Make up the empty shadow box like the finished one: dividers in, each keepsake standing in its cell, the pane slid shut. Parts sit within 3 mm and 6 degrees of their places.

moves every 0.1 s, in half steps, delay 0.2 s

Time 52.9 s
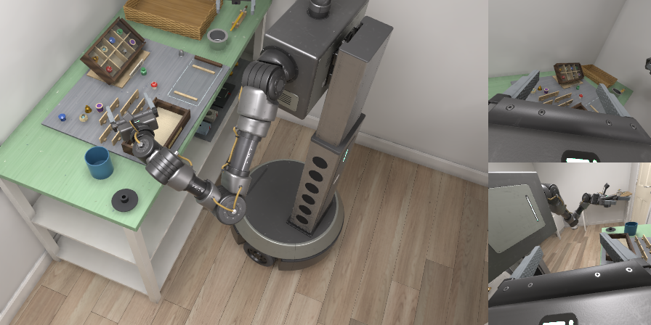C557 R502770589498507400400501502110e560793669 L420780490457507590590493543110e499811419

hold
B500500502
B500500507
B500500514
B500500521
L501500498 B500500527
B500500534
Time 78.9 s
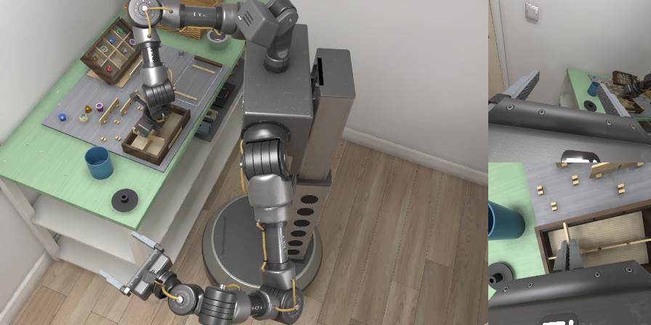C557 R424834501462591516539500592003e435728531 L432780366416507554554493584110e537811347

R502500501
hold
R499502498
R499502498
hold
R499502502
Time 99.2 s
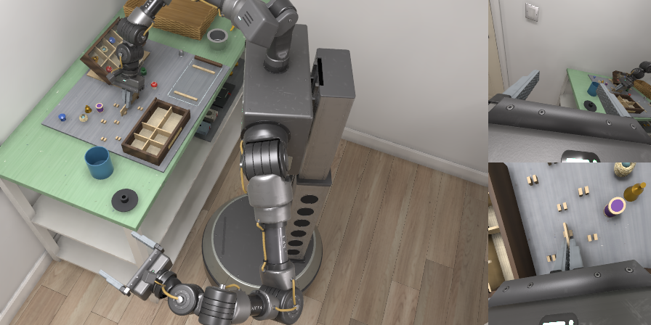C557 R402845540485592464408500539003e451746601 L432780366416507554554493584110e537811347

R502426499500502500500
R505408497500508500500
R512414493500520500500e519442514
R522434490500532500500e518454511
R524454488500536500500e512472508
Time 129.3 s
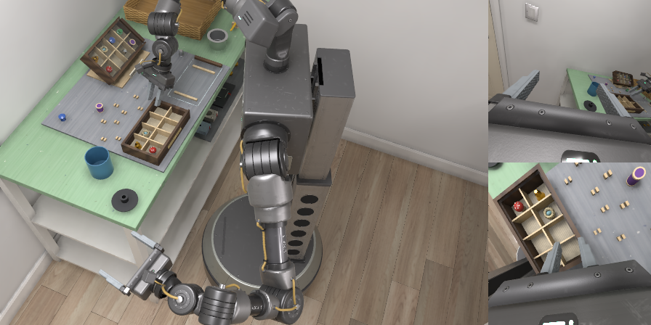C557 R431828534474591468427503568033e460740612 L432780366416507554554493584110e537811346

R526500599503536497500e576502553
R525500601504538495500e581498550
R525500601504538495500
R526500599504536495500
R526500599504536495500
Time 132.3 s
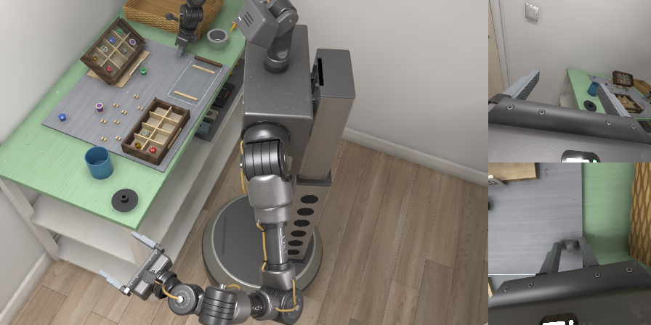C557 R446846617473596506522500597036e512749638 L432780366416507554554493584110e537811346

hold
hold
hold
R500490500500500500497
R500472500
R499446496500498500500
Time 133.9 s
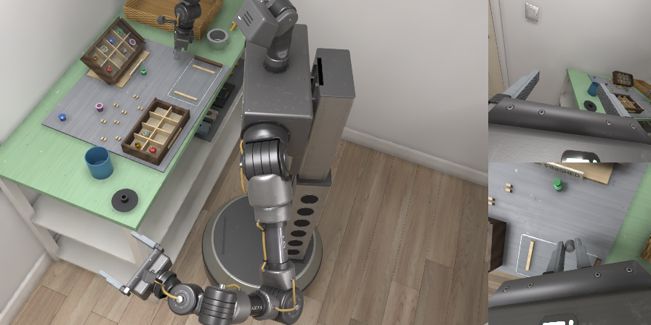C557 R445827590473596496485500599020e502743636 L432780366416507554554493584110e537811346

R498500406498464499500e421488465
R498500406498464499500e416488458
R498498406500464500500e414488451
R500500406500464500500e417492447
R497500408498464499500e419494440
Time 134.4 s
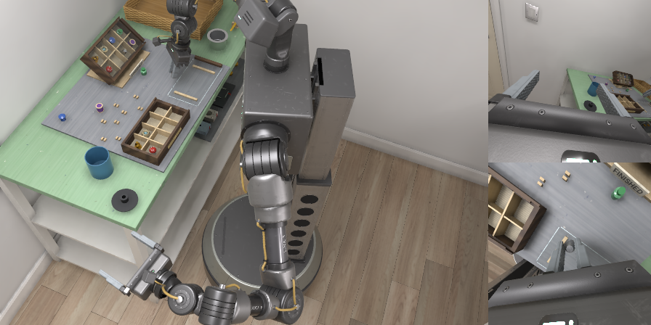C557 R444827565476596488453500589020e481740627 L432780366416507554554493584110e537811347

R498500406498464499500
R497500408500464500500
R500498406500464500500
R500498406500464500500
R499502410498464499500e444500426
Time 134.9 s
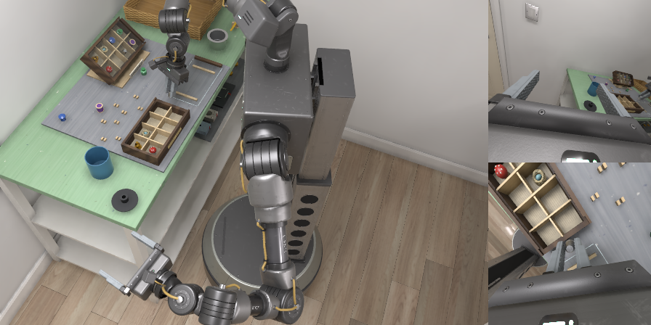C557 R444828540481596480427500568020e459739610 L432780366416507554554493584110e537811347

R500506413498464499500e449504423
R499514429498472501500e460512435
R500522456500482500500e475522457
R500522479500492500500e487524480
Re496512493
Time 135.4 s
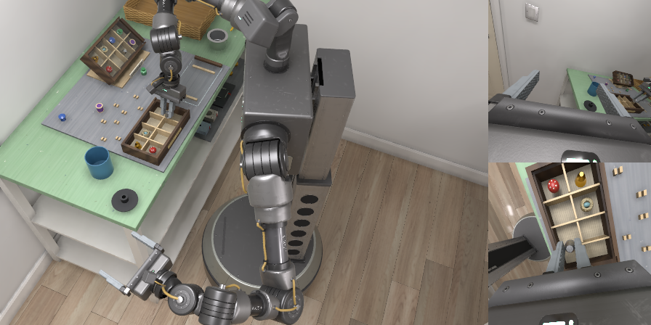C557 R444829517488596475409500542020e444740590 L432780365416507554554493584110e537811346

R500504500
hold
hold
hold
R499510502
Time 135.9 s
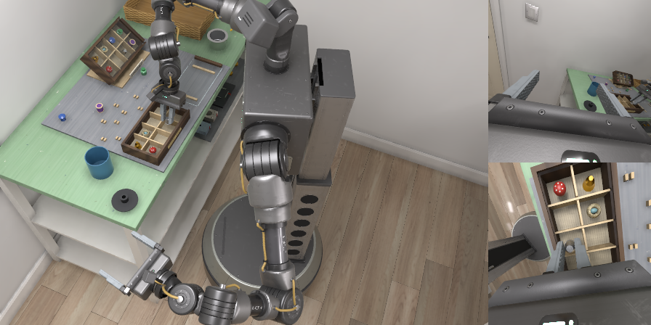C557 R444832514489596475408500539020e442743587 L432780366416507554554493584110e537812346

R499524502
R500538500500498500500
R500542500
R498538499
R499528502
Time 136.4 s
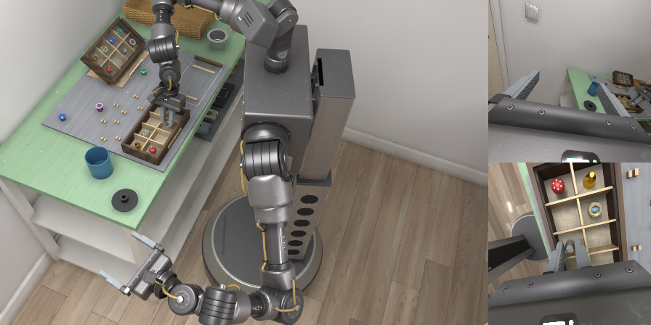C557 R444836514490596475408500539020e442747588 L432780366416507554554493584110e537812346

R500518500
R500510500
R500504500
R500502500498500499505
R500502500
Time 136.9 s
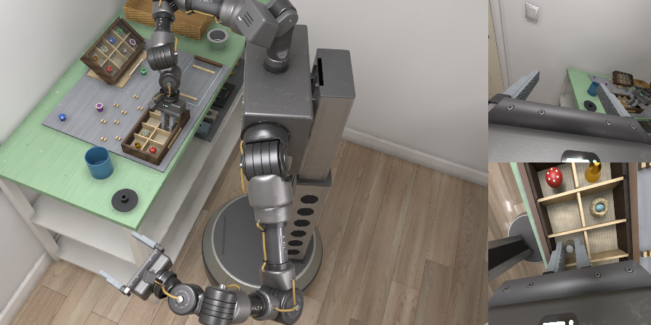C557 R444843514490596475408500538020e442753588 L432780366416507554554493584110e537812346

hold
hold
R500496500
R500480500
R499458502
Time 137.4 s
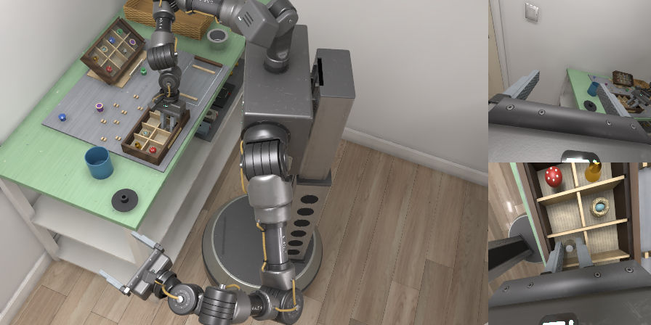C557 R443844514490596474408501538025e443754588 L432780366416507554554493584110e537812346

R489434501499504502500e498436499
R474420503499510502500
R442440506499520504500
R411474512496530505500
R394494516494534507500
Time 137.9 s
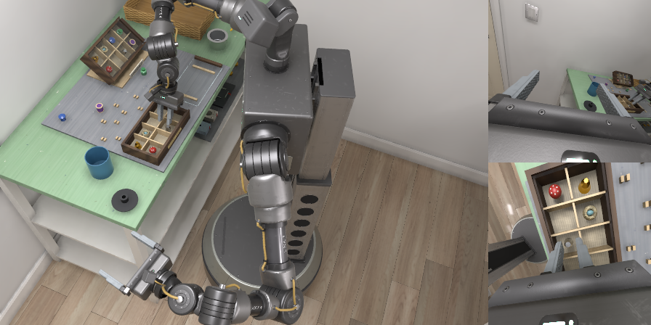C557 R441831514488596474409500541025e443742589 L432780366416507554554493584110e537811347

R389498516494536507500
R391500517496536507500e496502493
R394500516496536507500
R392500515496536507500
R391500517496536507500
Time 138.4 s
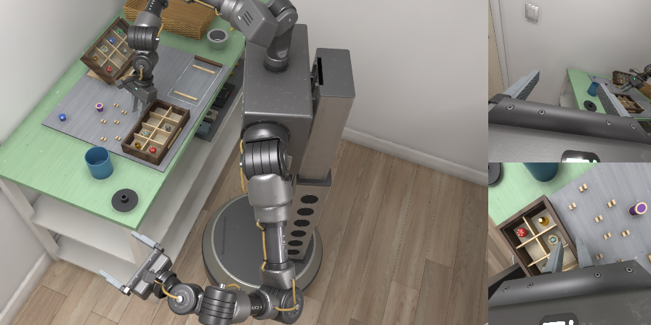C557 R415827518476594476425498567025e444741590 L432780366416507554554493584110e537811346

R391502517495536509500
R394500516495536509513
R396500516496536507500
R394500516496536507500e480508453
R394502516495536509500e477512448
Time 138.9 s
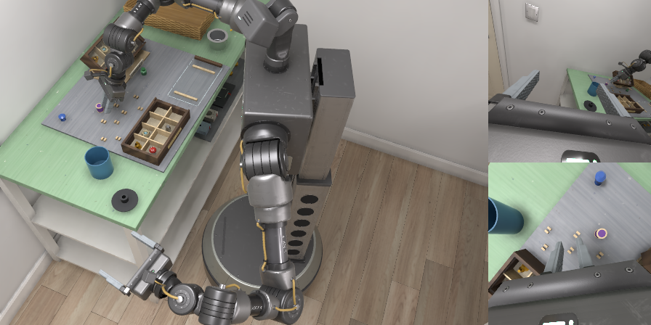C557 R386827522463591482451497587025e441744585 L432780366416507554554493584110e537811346

R393506517495536509500e477516442
R399522513496532507500
R412540508498524506500
R437542501499514504500
R467538499
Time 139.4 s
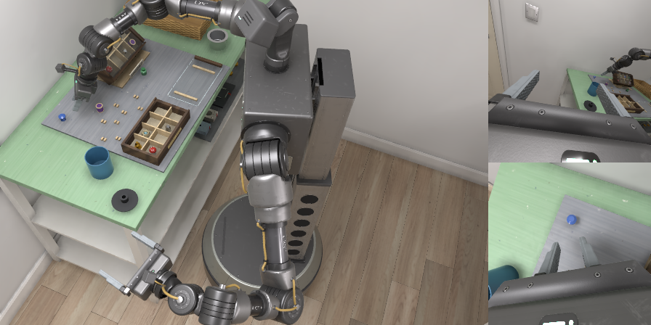C557 R359829526454588491481500598038e435748569 L432780366416507554554493584110e537811347

R488522499
R496508499
hold
hold
R490518499
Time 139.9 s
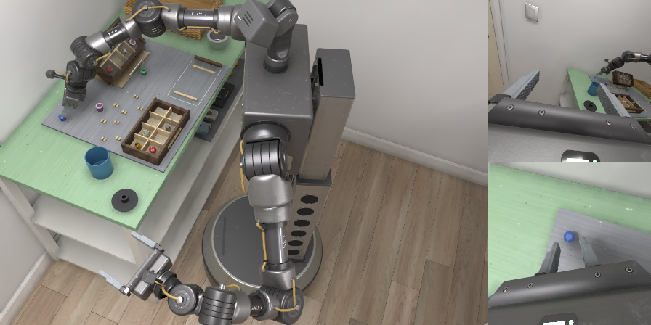C557 R349836526452588494487500599038e433755559 L432780366416507554554493584110e537811346

R480536498
R476544495
R478540496
R487526496
hold
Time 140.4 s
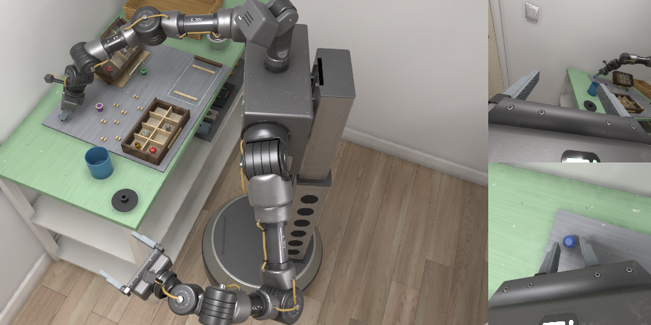C557 R346843526453588494487500599038e433760552 L432780366416507554554493584110e537811346

R499500502
hold
R499500502500500500485
R500500500
hold
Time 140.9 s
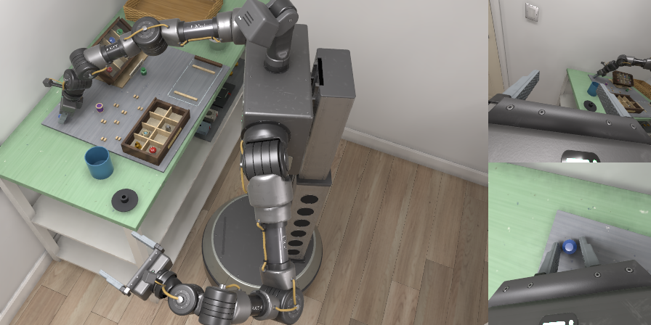C557 R344846525452588494487500599038e433764546 L432780366416507554554493584110e537811346

hold
R500496500
R500478500
R502456501500500500497
R513428499500496500500
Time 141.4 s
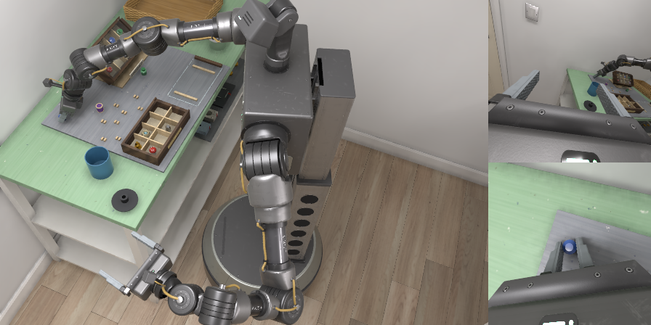C557 R344846525452588494487500599025e433764546 L432780366416507554554493584110e537811346

R530414498500490500500
R559432498500478500500
R589462494500468500500
R604486494500462500500
R609494491498460499500
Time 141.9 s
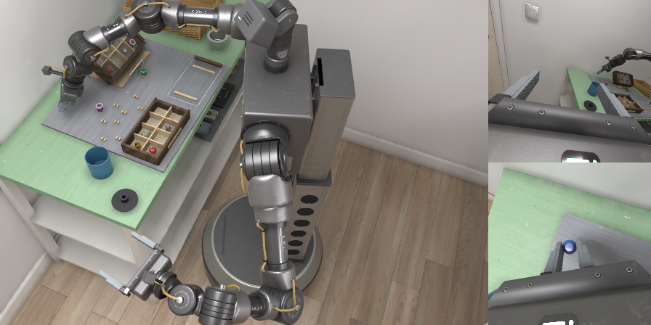C557 R351829525452587490479500598025e434750563 L432780365416507554554493584110e537811347

R610500492499460498500
R609500491499462498500e530488569
R609502491501462498500e532486561
R611502490501460498500
R610502492498460499500
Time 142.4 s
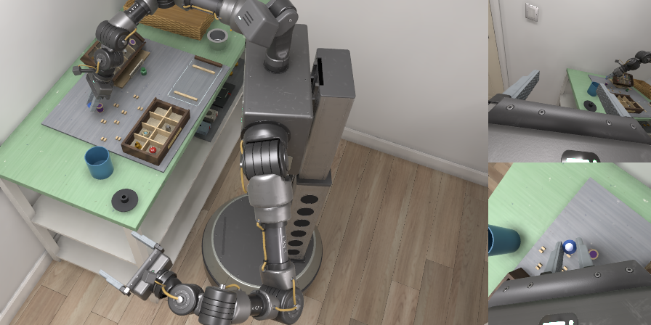C557 R378827523458587475448499585025e442746587 L432780366416507554554493584110e537811346

R610502494498460499500
R612504492501460498500
R610502492501462498500
R609506491499462498500e524500532
R602510494499464498500
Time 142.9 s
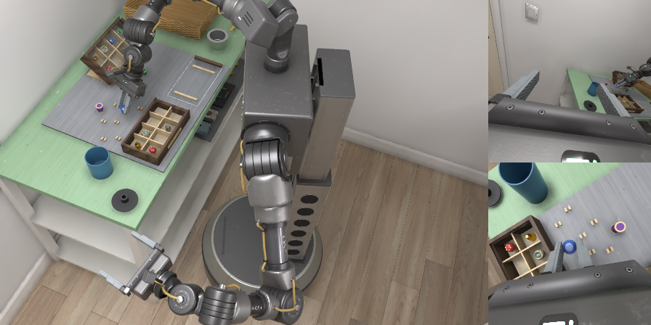C557 R407827521469587462421499562025e450745601 L432780366416507554554493584110e537811346

R574520496501474498500
R542528497500484500500
R517520499
hold
hold
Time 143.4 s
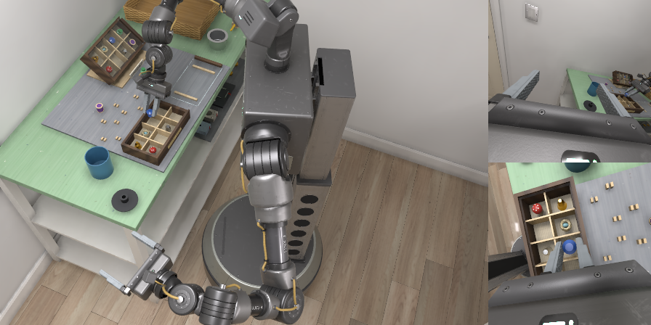C557 R429831520480588456408499539025e455747607 L432780366416507554554493584110e537811347

R500500500501500498500
hold
hold
R499510502
R499524502
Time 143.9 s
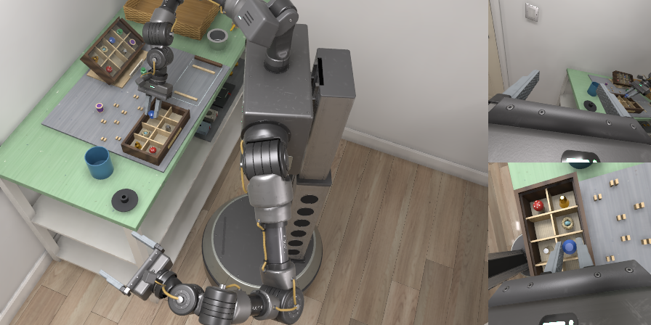C557 R429832520481588456408500538025e455748607 L432780366416507554554493584110e537811347

R502538501
R500542500
R500538500
R499528502
R502516501
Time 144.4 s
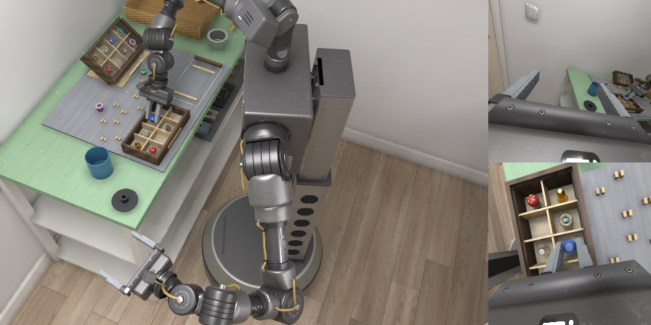C557 R429839520482588456408500538025e455753607 L432780366416507554554493584110e537811347

R500508500
R500506500
R500504500500500500504
hold
hold
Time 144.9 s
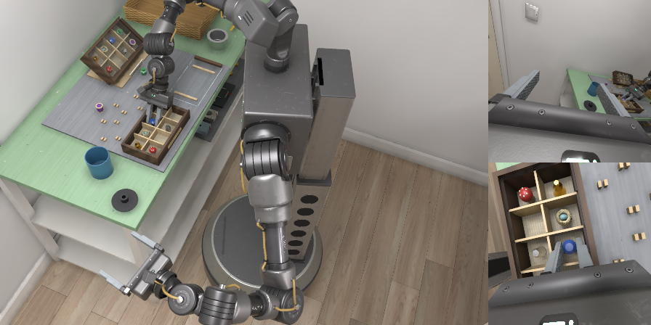C557 R429844520481588456408500539025e455757606 L432780366416507554554493584110e537811347

hold
R500496500
R500480500
R498458501500502500500
R488434505500508500500e500450506
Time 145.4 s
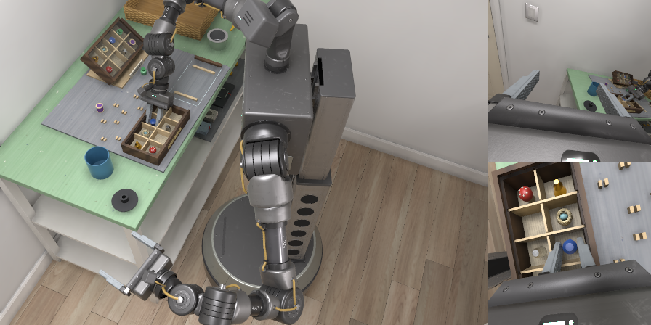C557 R429844520482588456408500539029e455757606 L432780366416507554554493584110e537811347

R479422509500514500500e499436504
R463440514501524498500
R450474521501534496500
R442492523502538499500
R441498525502538499500
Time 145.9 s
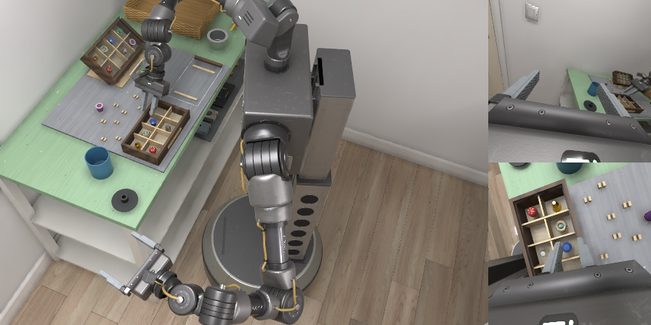C557 R425829522477588458412500548029e455745607 L432780366416507554554493584110e537811347

R443500525502538499500
R443500523501538498500
R443500523501538498500
R443500525502538499509
R443500525502538499500
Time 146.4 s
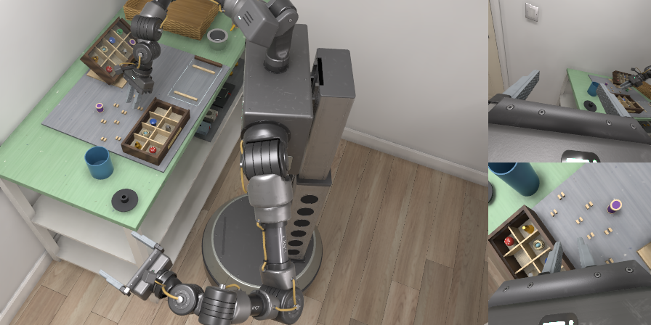C557 R409827528466589469434501575029e453744604 L432780366416507554554493584110e537811347

R445500524502538499500
R445502524502538499500e480492469
R443506525502538499500e477492464
R439518524502536499500
R440532520502532499500
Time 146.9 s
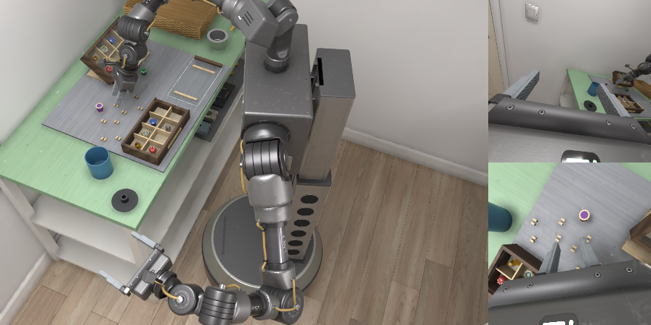C557 R394828535460590484464501593038e448743597 L432780366416507554554493584110e537811347

R453540512501522498500
R470538504500510500500
R487522501
hold
hold
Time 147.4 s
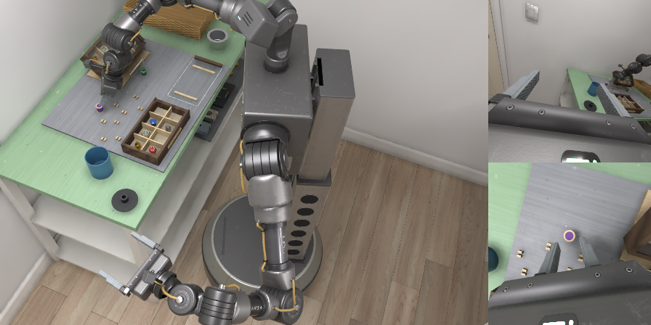C557 R381836539459591494487500599038e442747588 L432780366416507554554493584110e537811346

hold
R492518500
R482536497
R480546496
R482540497
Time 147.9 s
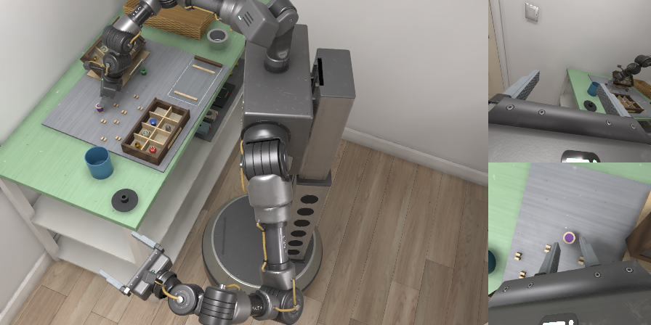C557 R380838539458591494487500599038e442749588 L432780366416507554554493584110e537811346

R490526499
R496510501
hold
hold
R500500500500500500485
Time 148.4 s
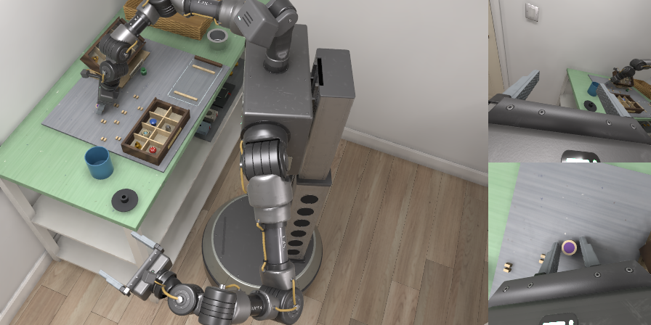C557 R376846538458591494487500599038e441755584 L432780366416507554554493584110e537811346

hold
hold
hold
R500496500
R500480500500500500496
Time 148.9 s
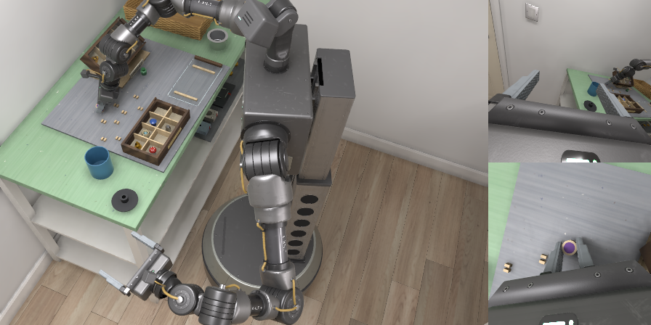C557 R376846538458591494487500599025e441755584 L432780366416507554554493584110e537811346

R502456501
R513430499500496500500
R526414495500488500500
R553432490500478500500e519450537
R576460488501468498500e527462545
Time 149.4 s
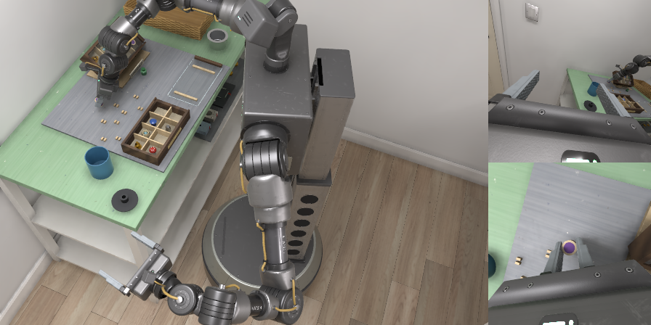C557 R378835538458590493485500599025e441749586 L432780366416507554554493584110e537811346

R589484486501462498500
R592496485501462498500
R592502485500462500500
R592502485498462499500
R594502485499460498500
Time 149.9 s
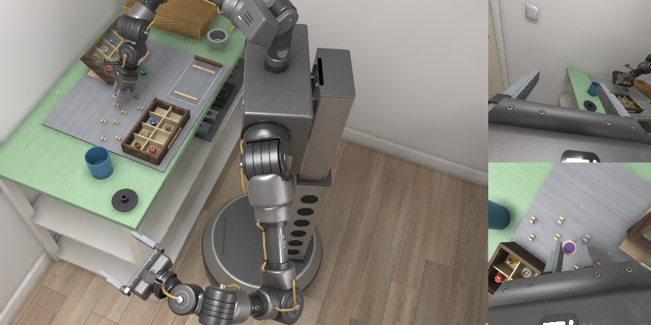C557 R399827534462591482457499590025e448741598 L432780366416507554554493584110e537811347

R592500485501462498500
R592500485500462500500e523500527
R591502486500462500500e522500525
R593502487501462498500e521504523
R591502486499462498500e517508519
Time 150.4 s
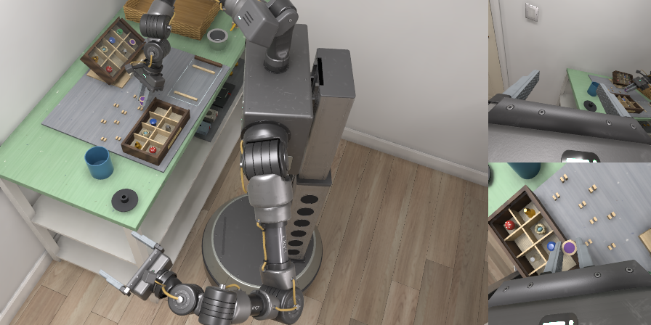C557 R423827530470591470428499569025e455742607 L432780366416507554554493584110e537811347

R589504486498462499500e514508516
R582510488500466500500e509514511
R562520493501476498500
R535526495501486498500
R515518498
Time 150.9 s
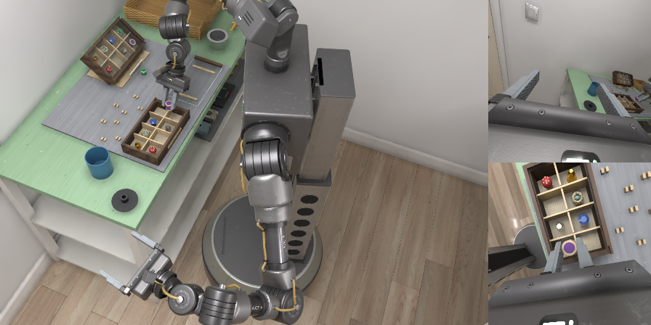C557 R446829527481591462410499543025e460744612 L432780366416507554554493584110e537811346

R504506499500498500500
hold
hold
R500512500
R500526500
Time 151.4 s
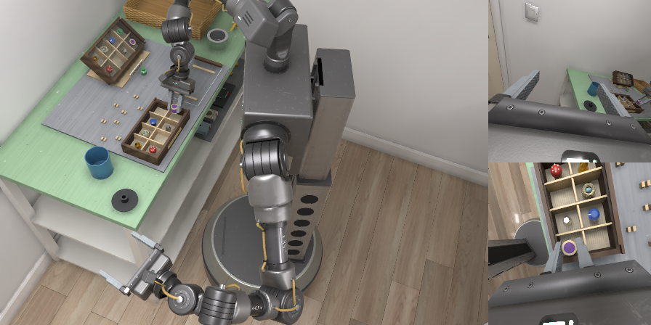C557 R449832527484591461408500539025e460748612 L432780366416507554554493584110e537811346

R498536499
R499542502
R500538500
R500528500
R500516500
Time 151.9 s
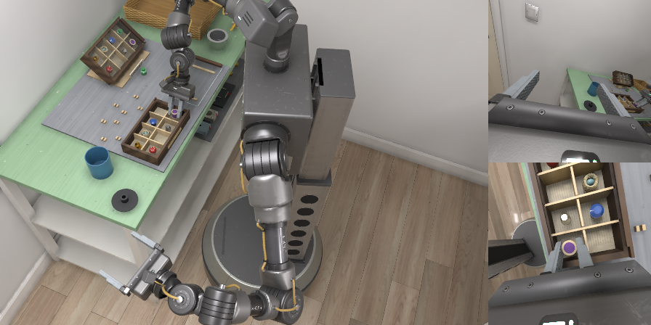C557 R449840527484591462408500539025e460754612 L432780366416507554554493584110e537811346

R500510500
R500506500
R500504500498500499510
R500502500498498499505
hold
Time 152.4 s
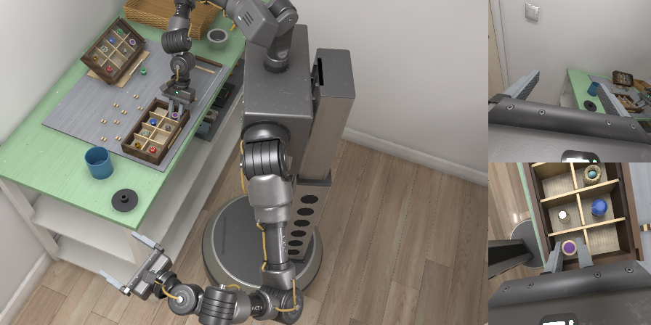C557 R449844527484591461408500539025e461758612 L432780366416507554554493584110e537811346

hold
R500496500
R500480500
R499460502500502500500e494460498
R495434509500506500500e499438504
